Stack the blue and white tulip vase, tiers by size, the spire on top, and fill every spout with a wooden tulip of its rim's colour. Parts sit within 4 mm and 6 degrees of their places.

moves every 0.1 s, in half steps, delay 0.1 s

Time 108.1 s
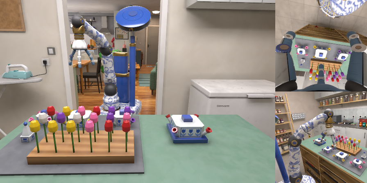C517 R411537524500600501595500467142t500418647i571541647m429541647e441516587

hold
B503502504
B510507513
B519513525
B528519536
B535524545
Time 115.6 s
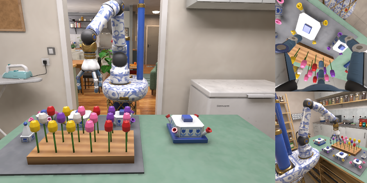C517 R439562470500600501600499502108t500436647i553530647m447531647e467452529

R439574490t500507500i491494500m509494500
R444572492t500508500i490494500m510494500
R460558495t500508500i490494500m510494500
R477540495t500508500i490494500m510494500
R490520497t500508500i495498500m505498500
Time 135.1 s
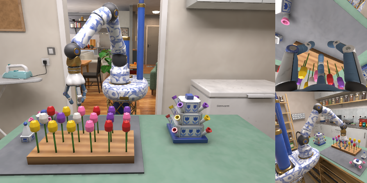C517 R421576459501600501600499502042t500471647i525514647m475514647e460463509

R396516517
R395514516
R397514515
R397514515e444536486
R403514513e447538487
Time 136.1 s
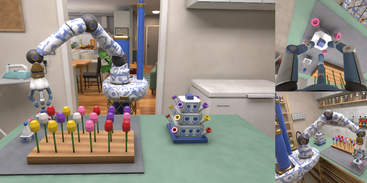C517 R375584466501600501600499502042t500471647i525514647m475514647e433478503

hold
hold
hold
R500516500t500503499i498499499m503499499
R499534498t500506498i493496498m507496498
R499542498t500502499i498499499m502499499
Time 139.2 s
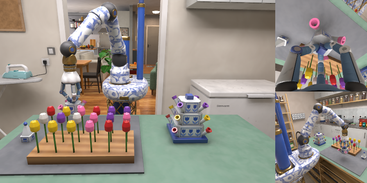C517 R420573460499600500600501502019t500485644i517508645m484508645e460461512

R600462488
R600462488
R599462486e539488527
R599460486501500497500
R599458486t500519489i469486478m530486478
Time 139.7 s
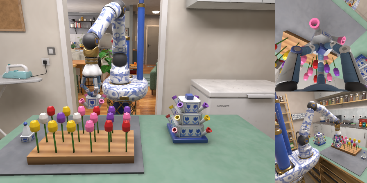C517 R448563457499600500600501502019t500485644i517508645m484508645e472456521

R597456487
R597456487
R597454485
R595454486
R595456488
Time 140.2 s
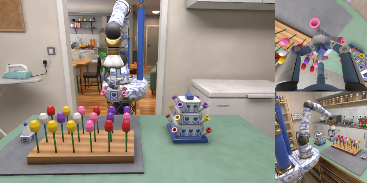C517 R475552453500600501600500502019t500485644i517509645m484508645e479454526

R597460487
R599462486
R601468486
R604474487499502498500m531487478e542516485
R604480487
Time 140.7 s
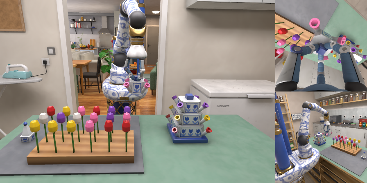C517 R501541449499600501600501502019t500485644i517509645m484508645e486455525

R606484488
R604488487
R604492489
R606496488
R607498490
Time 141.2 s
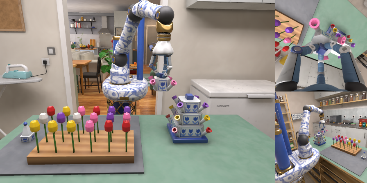C517 R530537445500600500600500501019t500485644i517509645m484508645e498462519

R604500489
R599502491
R578506492
R551508495
R523504498
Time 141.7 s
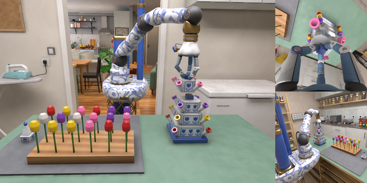C517 R557538442499600501600501501019t500485644i517509645m484508645e512477510

R506500500
hold
hold
R497508499499500498500
R497520499499498496500t500518490i468486477m532487478
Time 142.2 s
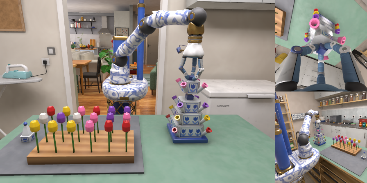C517 R560539442500600500600500501019t500485644i517509645m484508645e514479509

R497524499
R498524501
R500524500
R500522500e508502504
R498512501
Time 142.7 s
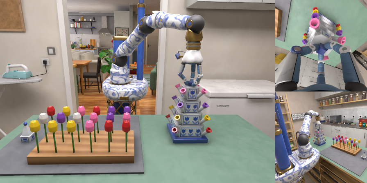C517 R560547442502600500600498502019t500485644i517509645m484509645e513478509

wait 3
R500502500t500513493i475489484m525489484
Rt500505498i490496496m509496496
Rt500499500i500500501m500500501
Rt500499500i501500500m499501500
Rt500498500i501501500
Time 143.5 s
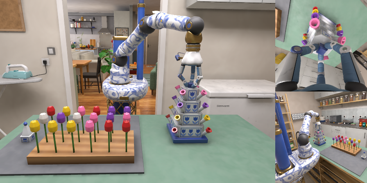C517 R560548442502600500600498502022t500484644i518509646m482509646e514478510

R500500500i501501499m499501499
R500484500t500494500i504503500m496503500
R498466501t500493501i505504500m495504500
R491464499t500493502i504503501m496504501
R478474499t500495502
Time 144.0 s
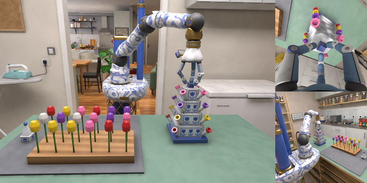C517 R560543442502600500600498502034t500477645i523513646m478512646e514478510

R450486496m499501501
R420494496
R401498495t500499500
R394500495501500502500
R392502494
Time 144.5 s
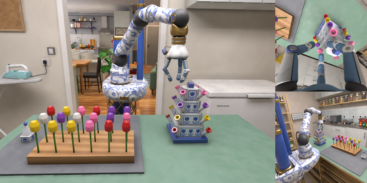C517 R541541441502600500600498502039t500473646i524513646m476514647e505469513

R390502494501502502500t500497500i502502500m497501500
R389504492499502503500t500491500i507505500m493504500e464476513
R391504492t500488500i510507500m489506500
R394504493
R391506492501500504500i505503500m495503500
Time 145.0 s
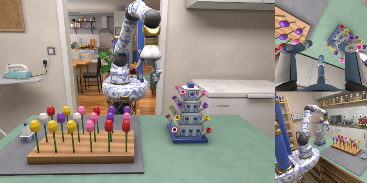C517 R511542439501600499600499501058t500463646i531519647m468518647e493461517

R391506492
R393506491499500503500
R392508489
R392508489499502503500
R392508489
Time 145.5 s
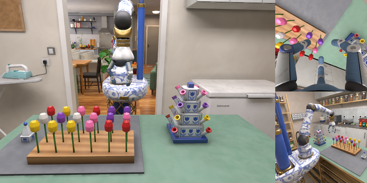C517 R481544437500600499600500501064t500460646i535520646m465520647e482459516

R392510489
R392510489e476510479
R394512488499500503500
R394512488
R392514487499500503500
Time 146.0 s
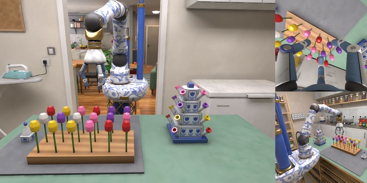C517 R452547434499600499600501500064t500460646i535520646m465520647e474461511

R391518485
R395520486
R395522486496500501500
R395526486
R399532485
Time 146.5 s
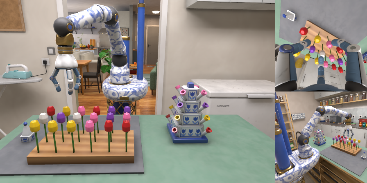C517 R422552430498600498600502501064t500460646i535520646m465520647e461468503

R401538484496500501500
R404546485
R406552486496500499500e445558471
R411560487496498499500
R416566489494498500500
